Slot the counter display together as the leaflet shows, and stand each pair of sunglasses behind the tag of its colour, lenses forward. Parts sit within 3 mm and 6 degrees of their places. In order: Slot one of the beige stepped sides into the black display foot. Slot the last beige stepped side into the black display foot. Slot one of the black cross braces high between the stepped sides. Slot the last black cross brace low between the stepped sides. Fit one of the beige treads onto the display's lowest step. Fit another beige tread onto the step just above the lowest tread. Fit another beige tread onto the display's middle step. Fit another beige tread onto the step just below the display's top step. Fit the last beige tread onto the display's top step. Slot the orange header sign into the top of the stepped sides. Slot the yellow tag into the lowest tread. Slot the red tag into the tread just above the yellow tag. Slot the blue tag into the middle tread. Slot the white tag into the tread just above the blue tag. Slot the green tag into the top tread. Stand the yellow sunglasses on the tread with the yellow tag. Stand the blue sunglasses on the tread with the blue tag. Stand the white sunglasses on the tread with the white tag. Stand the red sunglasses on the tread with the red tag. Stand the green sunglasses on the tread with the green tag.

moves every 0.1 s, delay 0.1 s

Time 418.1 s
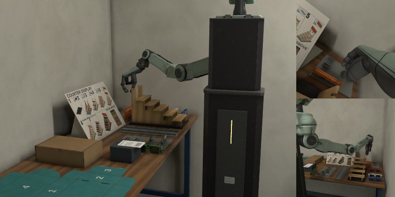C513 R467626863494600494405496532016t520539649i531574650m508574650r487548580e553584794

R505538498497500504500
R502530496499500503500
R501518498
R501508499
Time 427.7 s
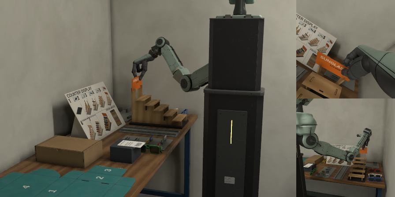C513 R483598844487598488405491531000t520547648i531565650m509564650r487551567e559598790

R500501500501500500500
R500501499502500500500
R499501498503500499500
R499500497503500498500
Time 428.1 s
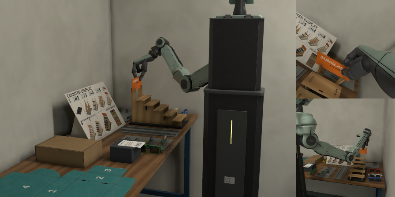C513 R483599844487599490405491531000t520547648i531565650m509564650r487551567e559599790

R500500498502500499500
hold
hold
hold
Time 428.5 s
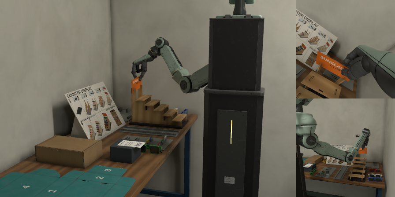C513 R483599844488599493405491531000t520547648i531565650m509564650r487551567e558599789

hold
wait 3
R501501500499500501500
R501502502497500501500
R501503503496500501500
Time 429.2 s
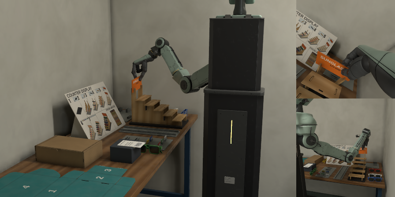C513 R483599844488599492405491531000t520547648i531565650m509564650r487551567e558599789

hold
Rt501522491i497488495
hold
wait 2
R500500499502500500500
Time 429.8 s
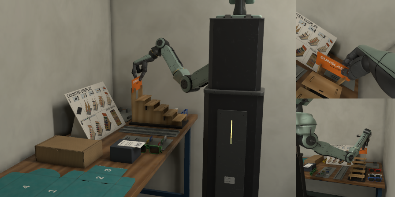C513 R483599844487599489405491531000t520547648i530565650m508564650r487551567e559599790

R500498498504500499500
hold
hold
hold
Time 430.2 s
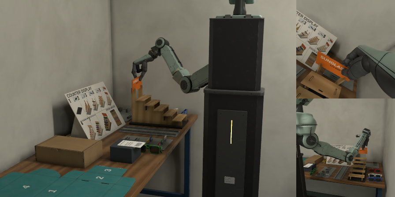C513 R483599844488599493405491531000t520547648i530565650m508564650r487551567e559599789

R500499500
hold
hold
hold
R500500500
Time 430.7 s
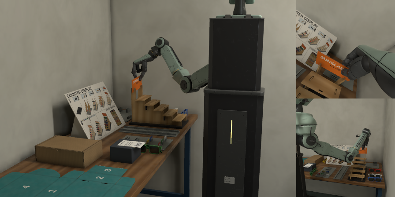C513 R483599844488599493405491531000t520547648i530565650m508564650r487551567e558599789

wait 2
R500501500499500500500
R500502501497500500500
R501503502497500501500
R501502502498500501500
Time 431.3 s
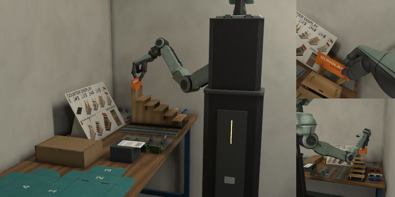C513 R483600844487599490405491531000t520547648i530565650m508564650r487551567e559599790

hold
hold
hold
hold
R501505500
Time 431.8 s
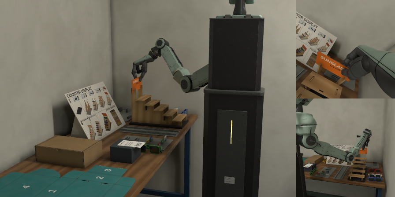C513 R483600845487599489405491531000t520547648i530565650m508564650r487551567e559599790

R501509499
R500506499500500501500
R500502500
hold
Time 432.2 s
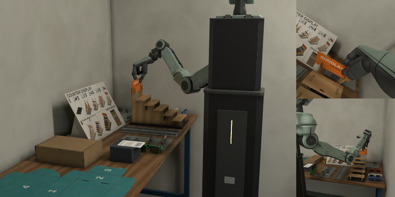C513 R483602844486598489405490531000t520547648i530565650m508564650r487551567e560601789

R500501500
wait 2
Rt501511496i499494497m499494497
R500500500t500501500i500499500m500499500
Rt500499500i500501500m500501500
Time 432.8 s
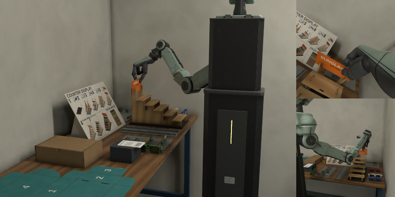C513 R483602844486598489405490531000t520546648i531565649m508564650r487551567e560601789

hold
Rt500500499i500501500m500501500
Rt500499500i500501500m500501500
Rt500495500i500506500m500506500r500500501
Rt500492500i500507499m500509499r500498506
Rt500494500i500506500m500507500r500497509
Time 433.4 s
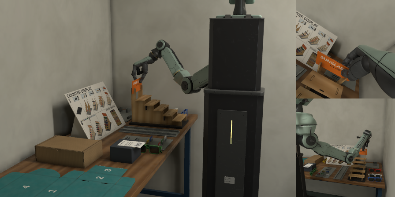C513 R483602844486598489405490531005t520543648i531568650m508567650r487551567e560601789

Rt500498500m500503500r500498509
R500498500t500501501i500500501m500499501r500499508
R500489500t500504500i500499500m500499500r500500504
R501479499501500499500t500501500r500500502
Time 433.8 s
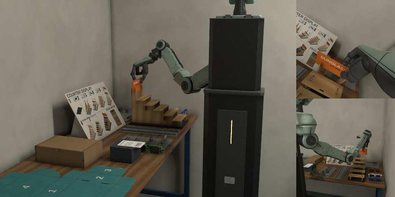C513 R483601844486598489405490531016t520539649i531573650m508574650r487548579e560599790

R504474494502500499500
R508475486504500499500
R515488473504501498500
R520503462502501498500
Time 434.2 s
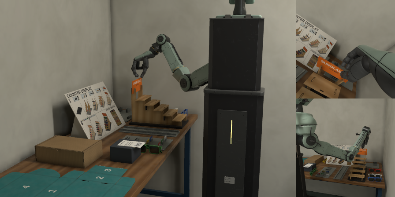C513 R486591840487599493405490531014t519539648i531572650m508573650r487548579e558600789

R518516457502500498500
R513525455
R509531455501500498500
R507534455
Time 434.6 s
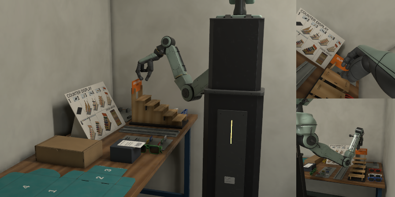C513 R493599822489599497406490532014t519539648i531572650m508573650r487548579e561616776

R505534455500500499500
R504533454501500499500
R503530453
R503528452500500499500
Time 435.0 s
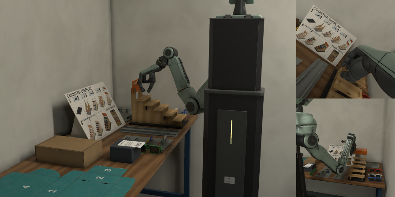C513 R495613802490600500406491532014t519539648i531572650m508573650r487548579e566631759

R502527451500500499500
R502526451
R501525451500500499500
R501524451
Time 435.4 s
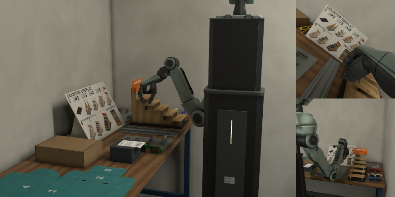C513 R496624783491600500406491532014t519539648i531572650m508573650r487548579e572638746

R500523450500500499500
R500522450
R500522449501500500500
R500522449
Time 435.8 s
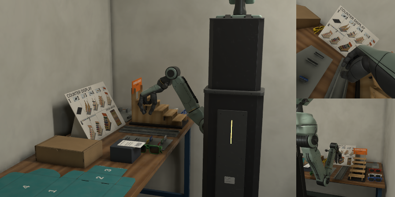C513 R496634760492600501406492532014t519539648i531572650m508573650r487548579e580645731

R500521449
R500521450
R500522450500499499500
R500522451
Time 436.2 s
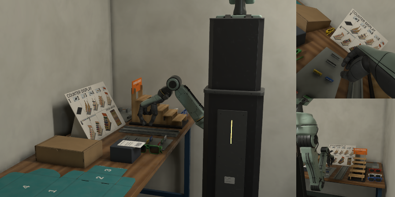C513 R496645735492600502406492532014t519539648i531572650m508573650r487548579e594649718

R500521462500500500500
R500520477
R500513489
R500504497
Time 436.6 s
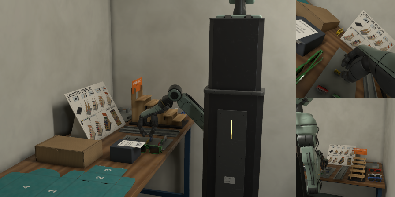C513 R496654721493600503406492532014t519539648i531572650m508573650r487548579e600650716

hold
hold
hold
R500506500
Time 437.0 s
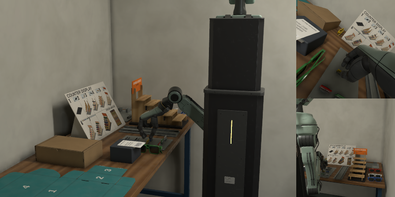C513 R496654720493600503406492532014t519539648i531572650m508573650r487548579e600650716

R500511500
R500512500
R500510500
R501506500
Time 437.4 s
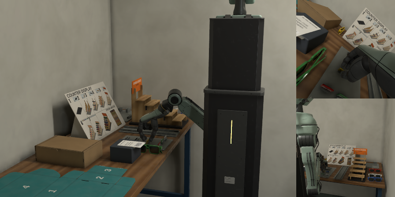C513 R496658720493600503406492532014t519539648i531572650m508573650r487548579e603650716

R501502500
R500500500
Rt500501500i500499500m500498500
Rt500504500i500496500m500495500
hold
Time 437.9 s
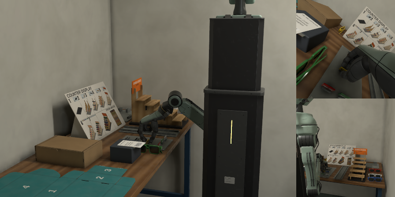C513 R496660720493600503406492532014t519539648i531572650m508573650r487548579e603650716

Rt500504500i500495500m500495500
Rt500504500i500495500m500495500
Rt500504500i500495500m500495500
Rt500499500i500495500m500495500
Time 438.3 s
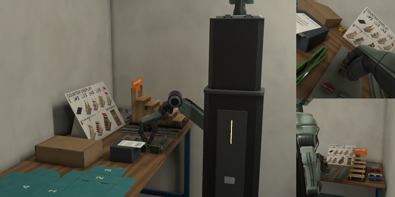C513 R496659720493600503406492532003t520544649i531566650m509566650r487548579e603650716

Rt500505498i499498499m499498498
Rt501507498m499498498r500500498
Rt501510498i499498499m499497498r500500497
Rt501509498i500497499m500496499r500500497
